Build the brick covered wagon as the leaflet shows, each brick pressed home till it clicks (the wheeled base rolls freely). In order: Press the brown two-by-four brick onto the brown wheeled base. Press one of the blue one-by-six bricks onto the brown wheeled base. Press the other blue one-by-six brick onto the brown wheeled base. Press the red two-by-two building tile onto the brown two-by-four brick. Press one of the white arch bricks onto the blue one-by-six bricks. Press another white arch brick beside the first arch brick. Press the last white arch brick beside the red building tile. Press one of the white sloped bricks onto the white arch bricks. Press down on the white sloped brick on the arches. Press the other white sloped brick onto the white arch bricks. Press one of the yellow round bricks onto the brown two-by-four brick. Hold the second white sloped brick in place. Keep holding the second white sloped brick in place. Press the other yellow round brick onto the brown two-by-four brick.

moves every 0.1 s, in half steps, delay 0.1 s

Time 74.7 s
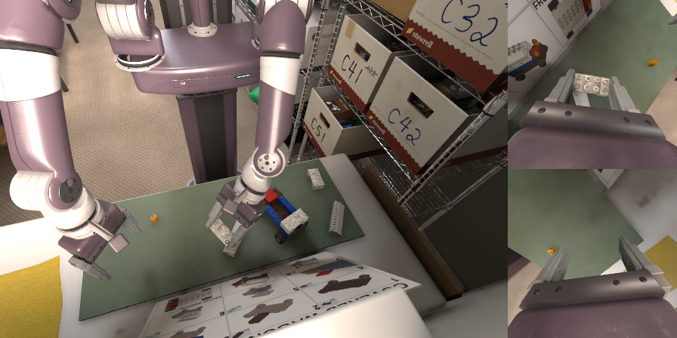C552 R437642301510599496467500405093e430533351 L491646315463586465421490561062e515539376

L548488520508442483500
L546486520501442484500
L547486518497440486500
L548484520491440487500
L550484521487442489500
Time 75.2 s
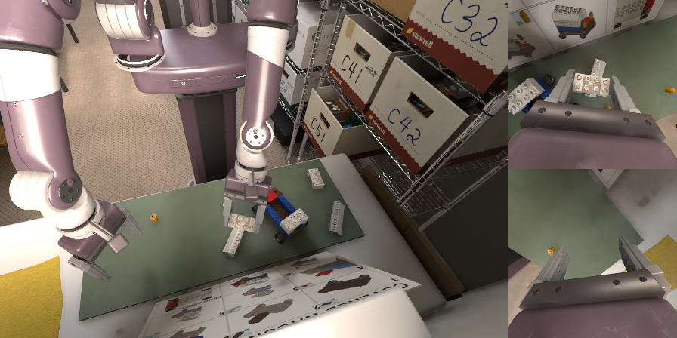C552 R437642301510599497467500405093e430533351 L504642320497589454401502511062e511533386

R500498504500500500500 L552482523483442490500
R502498502e500502496 L554480523479444492500e495520556
Re500502498 L560476525474446494500e498510526
L564474528472448494500
L568474530472452496500
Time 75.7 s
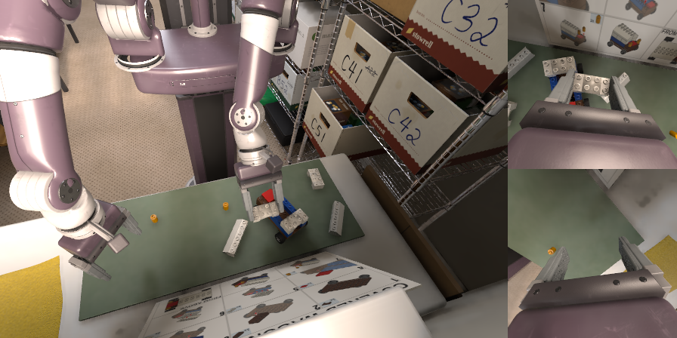C552 R437642301510599497467500406093e430533350 L517637325526579444406506465062e510536397

R500498504 L569480532474458496500
L550500526482470496500
L527520514490482497500e497524490
L512522505e494516481
L504512502e497506486
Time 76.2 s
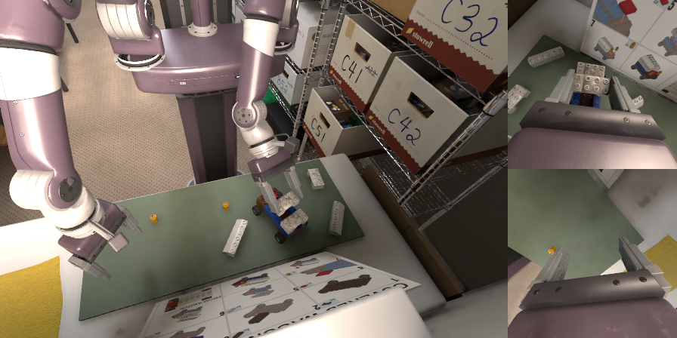C552 R437642301510599497467500405093e430533350 L529637331544568442420501440062e511540401

Re500500500 Le497498490
hold
hold
L502498502500498500500
hold
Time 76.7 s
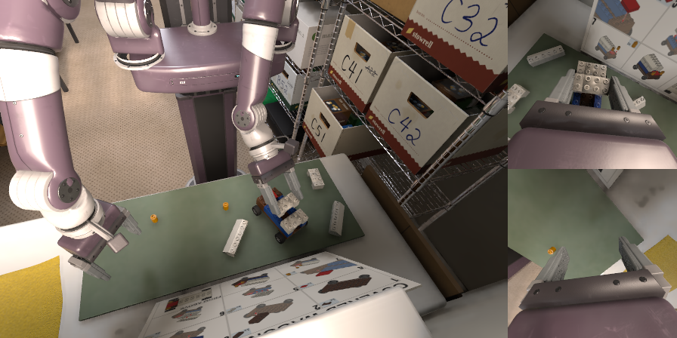C552 R437642301510599497467500405093e430533350 L529638331545568442420501440062e510539400

hold
L500498502
hold
hold
hold
L504508500
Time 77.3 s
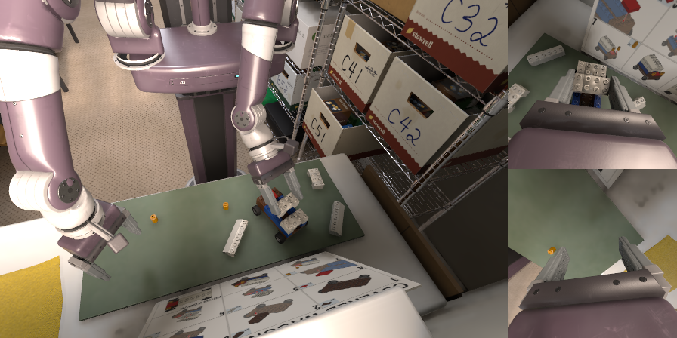C552 R437642301510599497467500405093e430533350 L529638331545568442420501440062e510539400

Re500502500 L508518499e501512484
L508518499e501512484
L504514498e501512488
L502510500e501510492
L502506502e501508494
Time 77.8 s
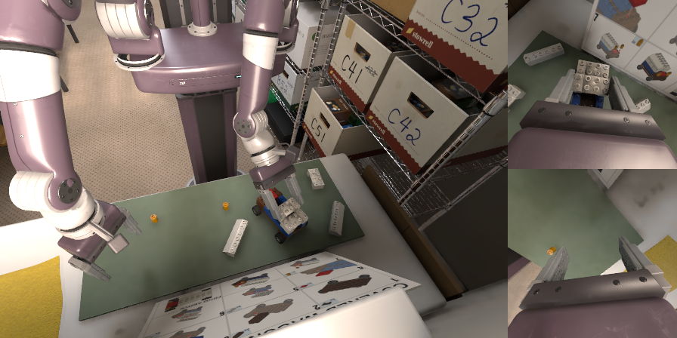C552 R437642301510599497467500405093e430533351 L530642330545568442420501440062e510542397

L502506502e501506494
L502508502
L502508502
L502510504502500500500
L500514504
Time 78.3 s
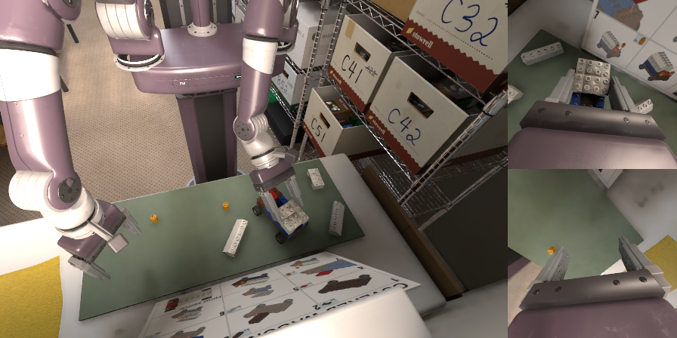C552 R437642301510599497467500405093e430533351 L530644329545568442420501440062e510544396

L502516504
L502516504
L502518504
hold
hold
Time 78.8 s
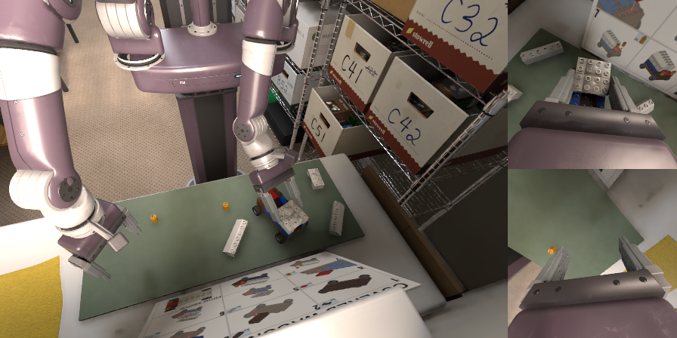C552 R437642301510599497467500405093e430533351 L530645329545567442420501440062e510545396

L502510504
L502502504
hold
L502500504
hold
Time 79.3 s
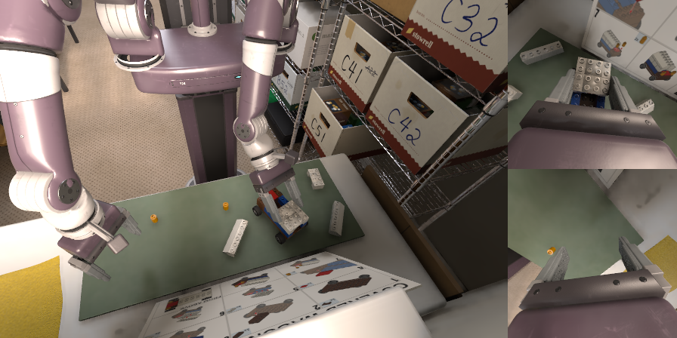C552 R437642301510599497467500405093e430533351 L530645329545568442420501440062e510544396

hold
L502500504500500500511
hold
L502500502
hold
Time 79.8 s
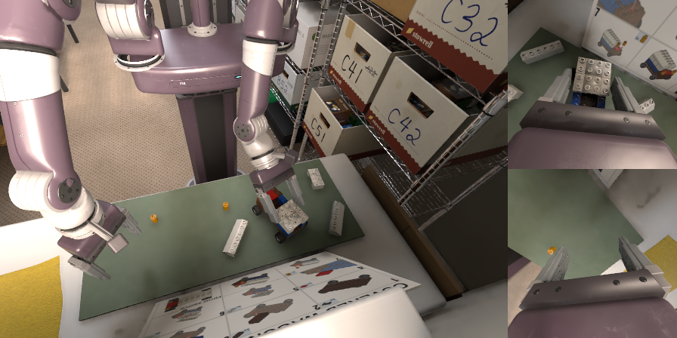C552 R437642301510599497467500405093e430533351 L530645330545568442420501440073e510544396

hold
hold
L500472502
L505446507500498500500
L525442532500482500500
L545452556498462498500
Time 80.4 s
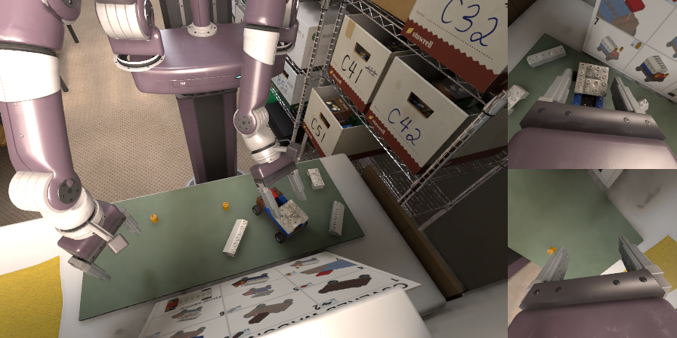C552 R437642301510599497467500405093e430533351 L531638331546568443421501438073e511540398

L554482569498446496500
L554512569498438496507
L550526567499436494500
L547526564499436494500
L546526568499436494500
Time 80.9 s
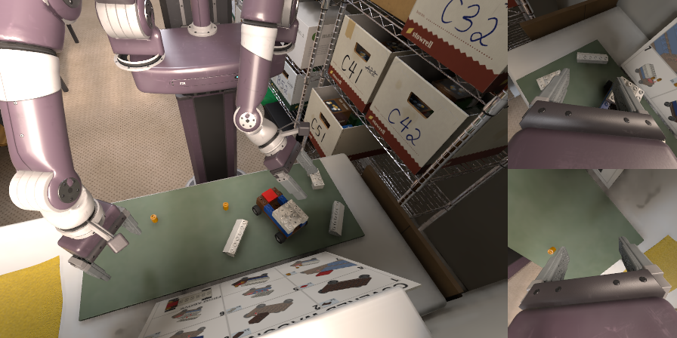C552 R437642301510599497467500405093e430533351 L545638350572565476467502406080e509539395

L548526572499436494500
L550532575500442496500
L548538574502450496500
L532540551500466496500
L514538525500482498500
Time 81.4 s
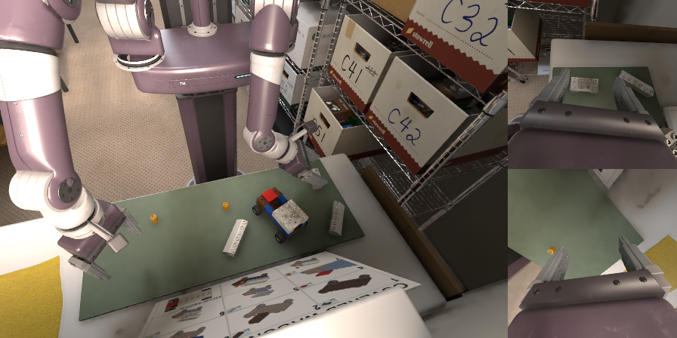C552 R437642301510599497467500405093e430533351 L557647367578561513514502401080e514549388

L505526510
L502512504
hold
L500500502
hold
hold
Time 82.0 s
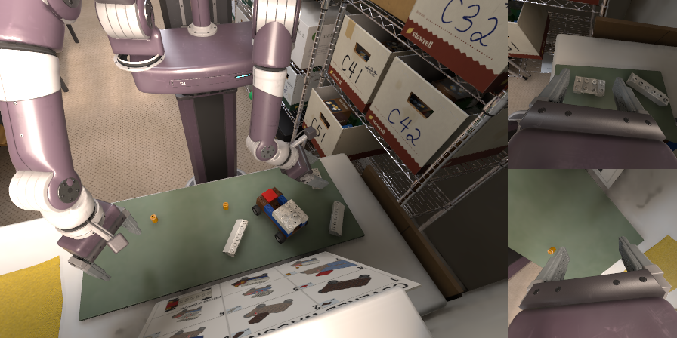C552 R437642301510599497467500405093e430533351 L557651368578561515517502402080e514552387

hold
L506512505
L510524505
L510526505
L506520505
L504512504
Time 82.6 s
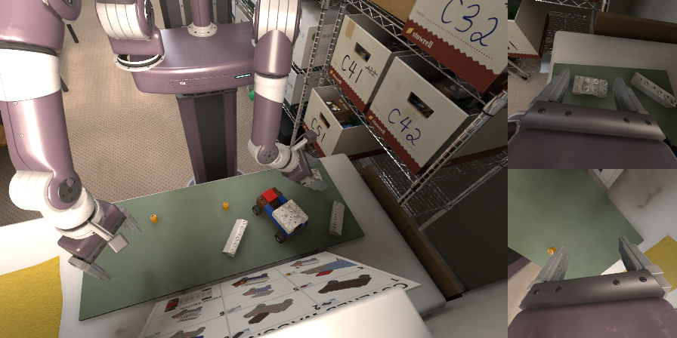C552 R437642301510599497467500405093e430533351 L559655369578561515517503402080e515557386

hold
hold
L500498502500500500460
L500500502500500500460
L500500502498500500460
